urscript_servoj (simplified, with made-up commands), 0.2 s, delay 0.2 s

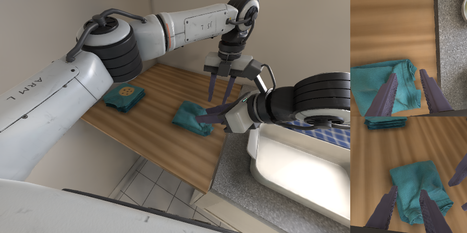R joints 97 50 -91 133 -110 54 40, 430 -30 105, 43 54 -72, 79 -62 1, 43. L joints 102 -10 -92 44 -76 93 -141, 533 -77 97, -2 -6 -100, -26 -96 6, 44. Torso joints 337. Base. Head 12 49. Camera 147 16 404, 65 13 -75, 20 -98 0
right: servoj([1.6957, 0.8698, -1.5844, 2.3221, -1.9208, 0.9473, 0.6921])
right: rq_move(169)
left: servoj([1.7767, -0.1749, -1.6084, 0.7597, -1.3295, 1.6284, -2.4592])
left: rq_move(168)
set_torso([0.337])
set_base([0.000, 0.000, 0.0000])
set_head([0.2018, 0.8494])

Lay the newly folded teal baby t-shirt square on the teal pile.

right: servoj([1.7159, 0.7203, -1.5811, 2.2942, -1.9965, 1.0773, 0.8905])
right: rq_move(160)
left: servoj([1.7702, -0.0869, -1.6029, 0.8191, -1.3275, 1.6283, -2.4864])
set_base([0.000, 0.000, -0.0002])
